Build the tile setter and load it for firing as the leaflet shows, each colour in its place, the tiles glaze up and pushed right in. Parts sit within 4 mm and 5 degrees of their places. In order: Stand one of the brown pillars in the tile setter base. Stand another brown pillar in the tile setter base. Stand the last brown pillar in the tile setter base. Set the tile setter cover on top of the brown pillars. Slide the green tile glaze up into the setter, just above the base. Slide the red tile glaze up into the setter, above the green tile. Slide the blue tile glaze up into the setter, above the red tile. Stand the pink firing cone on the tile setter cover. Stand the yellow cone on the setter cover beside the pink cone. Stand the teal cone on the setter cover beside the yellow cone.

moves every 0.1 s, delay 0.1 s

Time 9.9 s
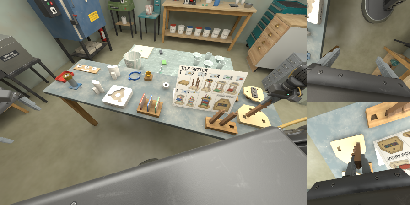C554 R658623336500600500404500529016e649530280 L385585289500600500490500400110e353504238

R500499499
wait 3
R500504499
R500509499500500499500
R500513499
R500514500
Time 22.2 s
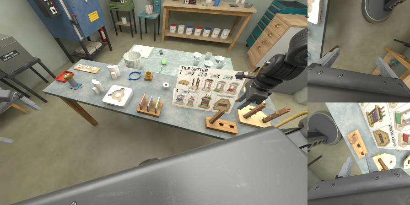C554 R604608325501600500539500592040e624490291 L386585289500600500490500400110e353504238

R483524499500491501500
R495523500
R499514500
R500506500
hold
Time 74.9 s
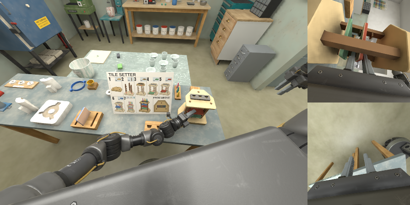C554 R679613351499600501470500405030e637526304 L563643335584500554500400500021e447625279

L464500479500499499500e460507495
L457499478498498498500
L451497484494494495500
L446494492490491491500
L443494497487489489500
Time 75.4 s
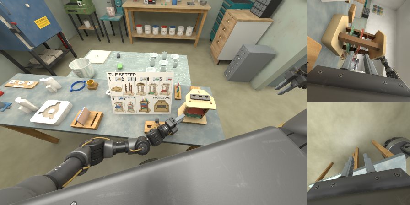C554 R679613351499600501470500405030e638526304 L539641326580499560493401508032e423630272

L441494498487488489500e459507473
L441495498487487489500e462505473
L442495498487487489500
L442495497487488489500
L442495497487488489500
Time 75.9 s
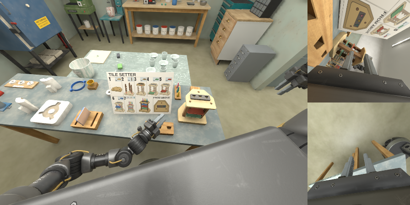C554 R679613351499600501470500405030e637526304 L508639325564502576470409528032e402633257

L442496497487488489500e466495474
L442496497487488490500e467493476
L441495497487487490500e467490476
L441496497487487489500
L442496496487488489500
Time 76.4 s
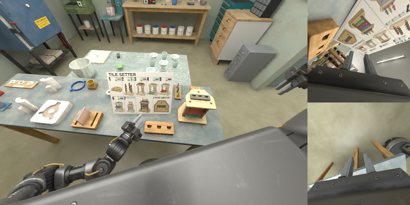C554 R679613351499600501470500405030e638526304 L480637323549511587448423539032e388630246

L443496496487488490500
L442496496487488490500e467479482
L442496496487487490500e466474485
L442496496487487490500e465469486
L442497496487488489500
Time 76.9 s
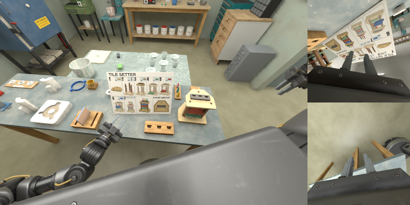C554 R679613351499600501470500404030e638526304 L446635320531526591425448540032e366615234

L442497495487488489500
L442496495487488490500
L442497495487488490500
L442497495487488490500
L443497494487488489500
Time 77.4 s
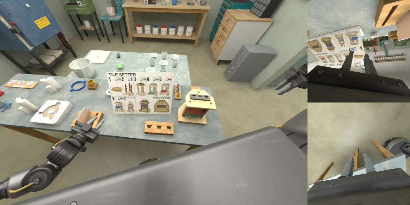C554 R679613351499600501470500405030e638526304 L419633318519542589410470533032e351595227

L443497494487488489500
L443497494486488489500
L444498495486488490500
L451504500487489491500
L462510508490491492500
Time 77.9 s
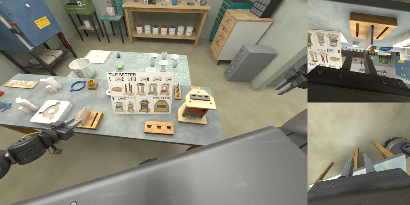C554 R679613351499600501470500405030e638526304 L389632316509559580402493516032e341567217

L479515515494494495500
L495516517
L501510512e501506516
L501504505e500501508
hold
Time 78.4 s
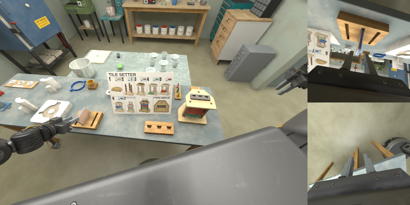C554 R679613351499600501470500405030e638526303 L381638322508564576400500510032e341567221

hold
hold
hold
hold
hold
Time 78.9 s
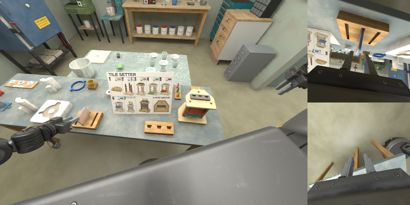C554 R679613351499600501470500405030e638526304 L382638322508564576400500510032e341567221

L501500500
hold
hold
hold
L502510510
L504519518
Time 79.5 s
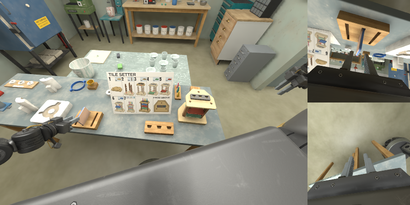C554 R679613351499600501470500405030e638526304 L382638322508564576400500510032e341567222

L504520520
L502515516
L501508509
L500502502
hold
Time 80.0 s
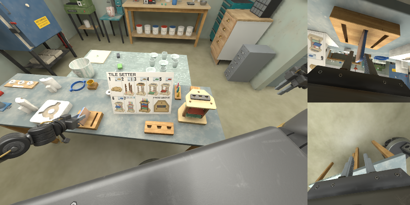C554 R679613351499600501470500405030e638526304 L383646330508564576400500510032e343574230

L500499499500500500475
hold
hold
hold
L500500500
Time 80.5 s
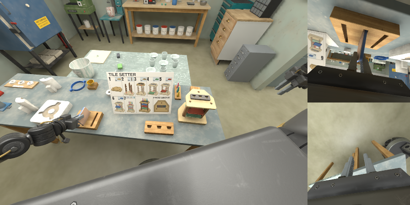C554 R679613351499600501470500405030e638526304 L383646330508564576400500510009e343574230

hold
L500498500
L500488500500500500497
L500475500500500500497
L500466500500500500497
L504463499501501501497
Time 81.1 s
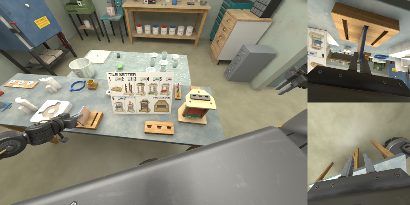C554 R679613351499600501470500405030e638526303 L383641330508564576401500510009e342571229

L521471498505505503500
L539482496509508507500
L552492494512511509500
L556497493513511509500e508530510
L557499493513511509500
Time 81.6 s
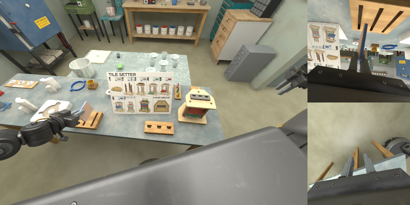C554 R679613351499600501470500405030e638526304 L400628328512555583403487522009e343575230

L556498493513511510500
L556498492513512510500
L556498492513512510500
L555498493513511510500
L555498493513511510500
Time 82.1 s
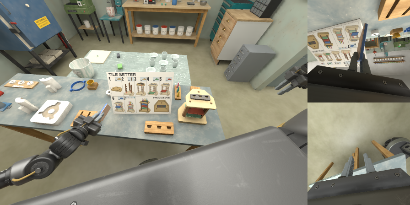C554 R679613351499600501470500405030e638526304 L427628325521540589412467535009e353598234

L557498492513511510500e545552500
L557498492513511510500e545544501
L557498492513511510500e543537501
L557499491513512511500e541532501
L557499491513512511500e538526502
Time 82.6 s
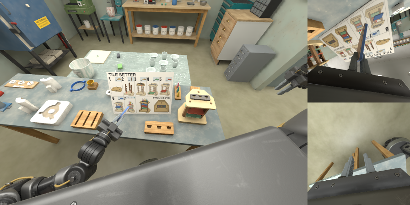C554 R679613351499600501470500405030e638526304 L457627321533524591428444541009e376624235

L557499490513512510500e536522505
L557498490513511509500e534517507
L557499490513512510500e534515509
L557499491513512510500e532512512
L557500490512512510500e532510514
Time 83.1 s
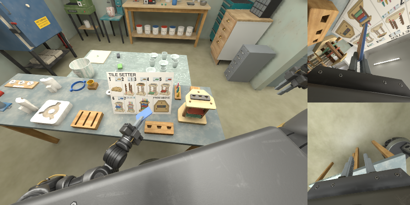C554 R679613351499600501470500405030e638526304 L490627316550509586451421537009e399637239

L556499490512511509500e532507516
L556500490512511510500
L557500490513512510500
L557500490513512510500
L556500489512512510500e532500522
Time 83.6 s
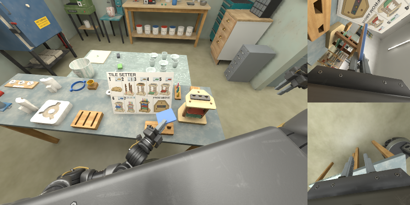C554 R679613351499600501470500405030e638526304 L518627311564502576471408527009e413640245

L555500489512511510500e532498524
L555500490512511510500e534495525
L556501490512512510500e535493524
L552503495511511509500e533490525
L546505502510509507500e530489525
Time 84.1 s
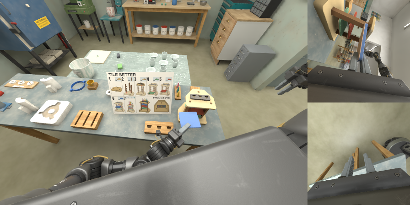C554 R679613351499600501470500405030e637526304 L548627306579500561492401509009e431638257

L529507513506505505500
L511508520502502502500
L500505516
L498502507
L499500502
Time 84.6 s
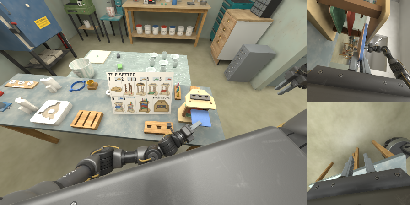C554 R679613351499600501470500405030e637526303 L561630311584500554500400500009e440634266

hold
hold
hold
hold
hold
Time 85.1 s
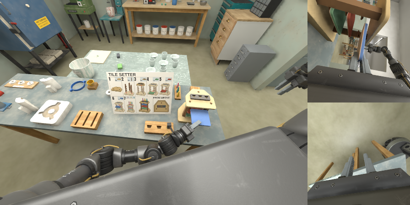C554 R679613351499600501470500405030e637526304 L561631312584500554500400500009e440634267

hold
L499499499
hold
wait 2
L499500506
L500501512
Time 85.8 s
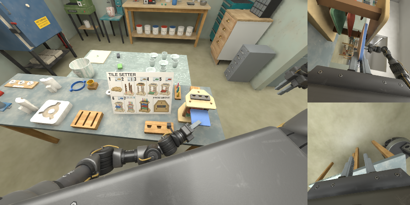C554 R679613351499600501470500405030e637526304 L561631312584500554500400500009e440634267

L501500518
L502500522
L502499525
L502500525
L503500525
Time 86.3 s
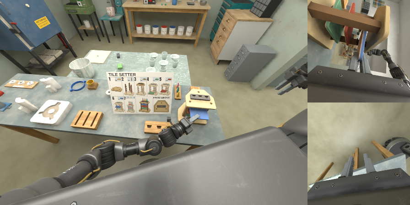C554 R679613351499600501470500405030e637526304 L562631324584500554500400500009e442630273

L502500524
L502500521
L502500517
L501501513
L500502509
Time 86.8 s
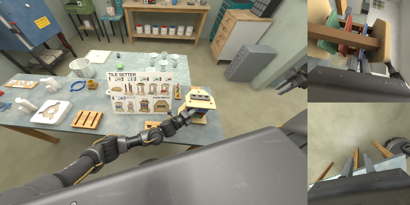C554 R679613351499600501470500405030e637526304 L563631334584500554500400500009e444627277

L500501505500499499500
hold
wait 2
L499500499500500500512
hold
hold
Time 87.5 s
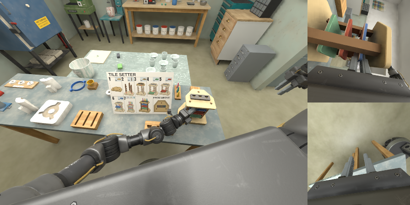C554 R679613351499600501470500405030e637526304 L563632336583500555500400500009e445627277

L500500500
hold
hold
L494499496
L483499489
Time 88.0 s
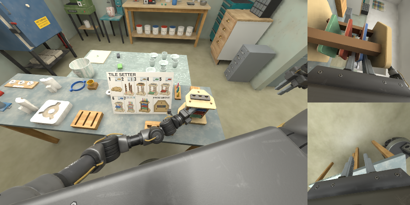C554 R679613351499600501470500405030e637526304 L563632335583500555499400500021e445627277

L472500482500501501500e467505496
L464500478e459505495
L465496481502505507500
L471492488504512516500
L477489494505518523500
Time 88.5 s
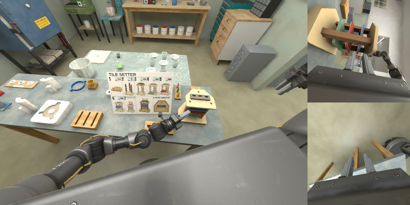C554 R679613352499600501470500405030e638526304 L547630326587508548511401497021e424624281

L478489497505520526500
L477489498506520527500
L475488498506519527500
L474488497505519527500
L474488497505520528500
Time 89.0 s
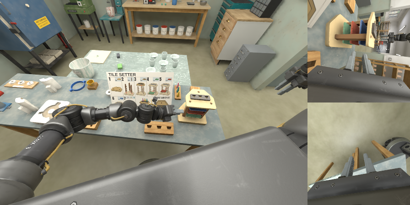C554 R679613351499600501470500405030e638526304 L534624324586546520550417477021e411590305

L474489499505520528500
L472489500505519527500
L471488499505519527500e521424516
L471487499505519528500e526427511
L471485500506519528500
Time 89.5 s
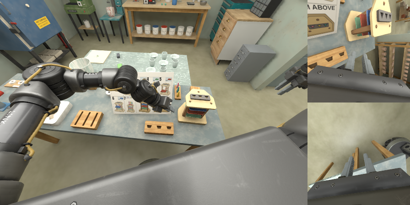C554 R679613351499600501470500405030e638526304 L520618324558581501570451449021e419551315

L471485500505519527500
L470485500505519527500
L470485501505519528500
L472485502505518526500
L476486501504515522500
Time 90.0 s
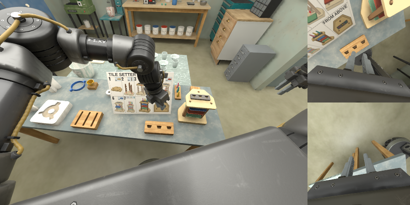C554 R679613351499600501470500405030e637526304 L506611324518598497564486425021e433528314

L483490501503511516500
L492495501
hold
L498500500
hold
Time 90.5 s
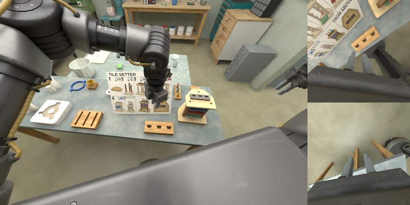C554 R679613351499600501470500405030e637526304 L500608324500600500555500417021e444518310

B501500499
B507500491
B519500475
R500500501 L500501502 B533499453
B543497434
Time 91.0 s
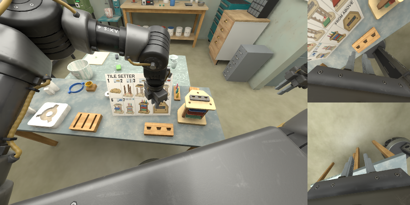C554 R679612352499600501470501404030e638526305 L500608325500600500555500417021e444518312

R502504502 B549496426
L504500501 B551495426
R502501498 B548495431
B539496443
L498499498 B529497459
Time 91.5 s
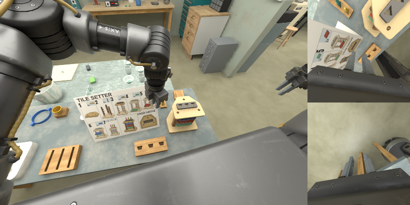C554 R679613350498600500470500405030e637526302 L500608324500600499555499417021e444518309

R498496498 B517498477
R498497499 L498499497 B505498490
R498498499 L498499497 B500498488
B500498475
R501499498 L501499499 B500498461
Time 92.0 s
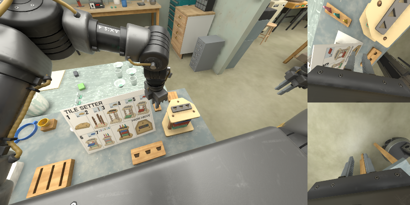C554 R679613351499600501470500404030e637526305 L500608325500600500555500417021e443518310

B500498448
R503502499 B500498439
B500498432
L500499498 B500498428
R499498498 B500498427
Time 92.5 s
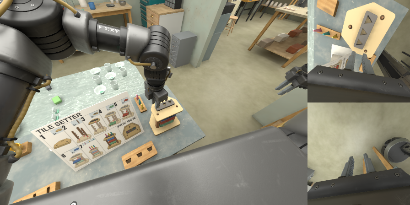C554 R679613351499600501470500405030e635526307 L500608324500600500555500417021e441518308

B500498430
B500498435
B500498443
B500498451
B499498463
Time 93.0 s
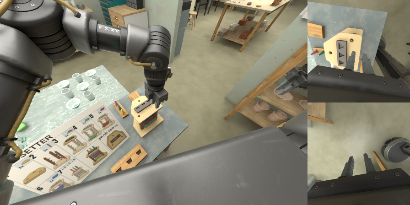C554 R679613351498600501470500405030e636526306 L500608324500600500555500417021e442518309

R498499501 L498500500 B499498477
hold
R497499502 L497500500
hold
hold
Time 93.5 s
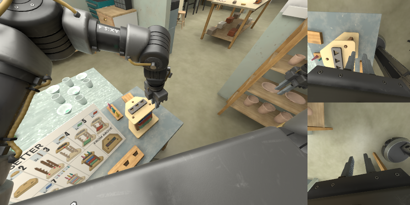C554 R679613351499600501470500404030e638526303 L500608324500600500555500417021e444518310

R500499499
L501500499
hold
hold
hold
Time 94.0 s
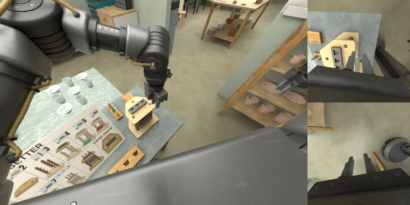C554 R679613351499600501470500405030e637526304 L500608324500600500555500417021e444518310

hold
hold
L484500506500490500513 B500500500
L467501513500480500500
L454502517500473500500e463499501
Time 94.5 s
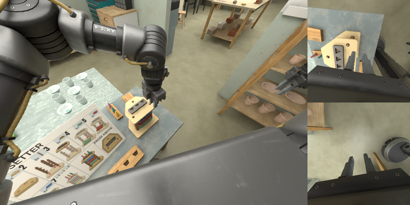C554 R679613351498600501470500405030e637526304 L494608327500600500566500425033e437519311

L449502519500470500500e462494497
L449501521500469500500
L451502520500470501500
L451506519500470501500
L450509519500470501500
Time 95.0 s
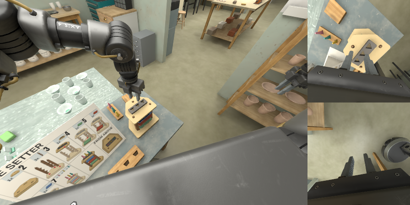C554 R679612351499600501470500405030e637526304 L470609336500600499594500466034e421519310

L451514519500470500500
L451517519501471500500
L453521519501472501500
L455524518500472501500
L457526517500473501500
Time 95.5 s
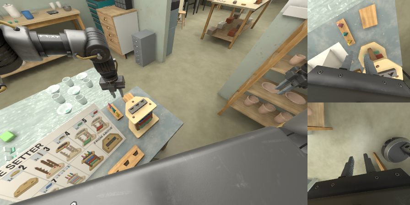C554 R679612351499600501470500405030e638526304 L443619347499600499597501524034e402529308

L456527517500473501500
L456527517501474500500
L457528517501475500500e488520498
L464532514500479501500
L474535510500484501500
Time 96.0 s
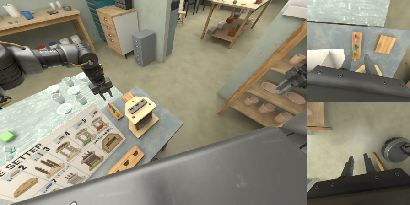C554 R679612351499600501470500405030e638526304 L421635356499600499576502565034e395541307

L487532505501491501500
L496525502
L500515500
L500506500
L500501500
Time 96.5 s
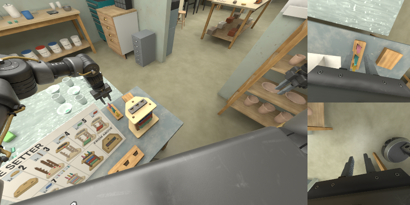C554 R679612351499600501470500405030e637526304 L417646357498600499571502571034e395550308

hold
hold
hold
L500511500
L499523500499499500500
L499526499
